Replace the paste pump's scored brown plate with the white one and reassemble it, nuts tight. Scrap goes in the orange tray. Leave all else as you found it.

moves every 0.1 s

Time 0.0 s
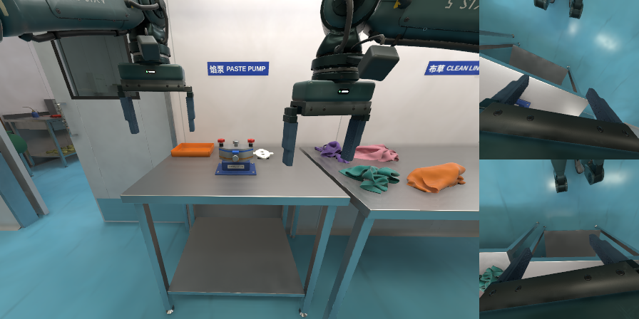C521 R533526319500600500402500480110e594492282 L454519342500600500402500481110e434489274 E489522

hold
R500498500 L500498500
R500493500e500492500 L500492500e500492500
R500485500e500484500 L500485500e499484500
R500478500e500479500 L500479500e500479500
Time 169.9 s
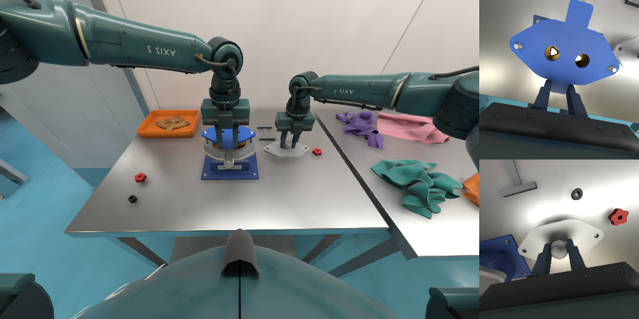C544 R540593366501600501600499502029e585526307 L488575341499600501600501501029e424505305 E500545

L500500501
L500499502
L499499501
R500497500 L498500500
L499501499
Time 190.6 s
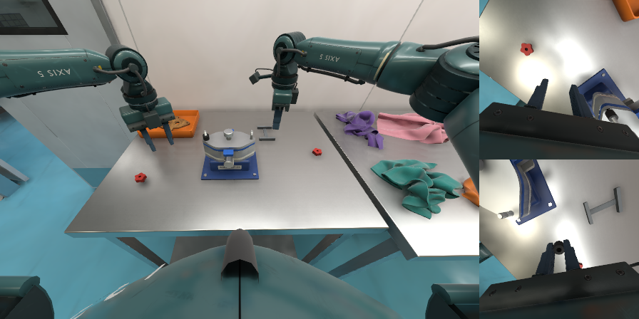C544 R525572367501600501514499599018e574520310 L437580344500600500581500558041e387517290 E500545

R468476480500481500500 L456530486500495500500
R467483479500481500500 L456530486499495500500
R469491480499481500500 L458529487500495500500
R476497485499481500500 L466529490500495500500
R484500491500482500500 L476525493500495500500
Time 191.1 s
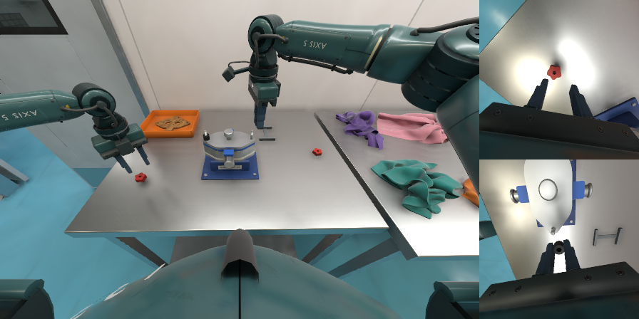C544 R510565358501600501478500597018e569516311 L416596337501600500576499565041e374526276 E500545

R492502495500486501500 L487517496500496500500
R497502498500490501500 L495509499e499500498
L499504500500499500500
R500500500
hold
hold
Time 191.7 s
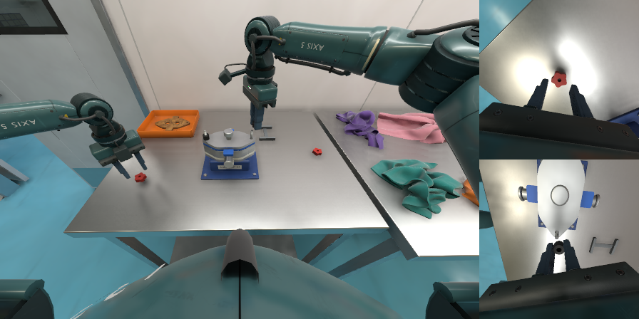C544 R509566357501600501466499594018e568517311 L413599336501600500573499568041e373527275 E500545

R495501497 L500512501500499501500
R491503495 L499524502
R492505496 L499524501
R497505499 L500517500
R500506500 L501509500
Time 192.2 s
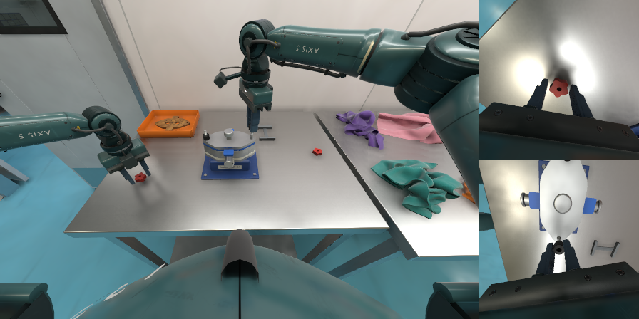C544 R506567355501600501466499594018e567517311 L413608336500600500573500568041e374530277 E500545

R500507500
hold
hold
L500500500500500500460
L500500500500500500460
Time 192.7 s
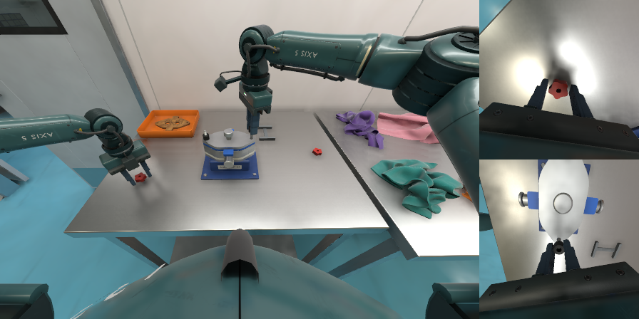C544 R506569355501600501466499594018e567518311 L413609337500600500573500568037e374530277 E500545

L500500500500500500463
hold
L500499500
L500493500
L500485500
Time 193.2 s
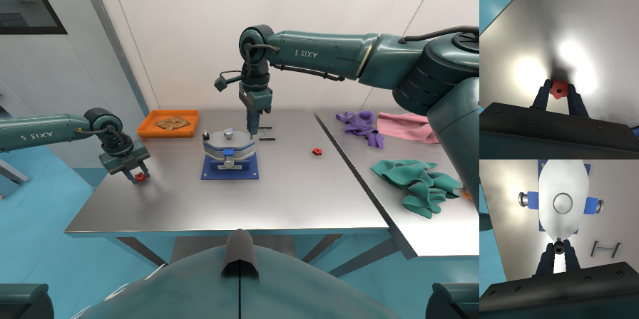C544 R506569355501600501466499594018e567518311 L413608337500600500573500568031e374530276 E500545

L500479500
L500478499
L500486499
hold
hold
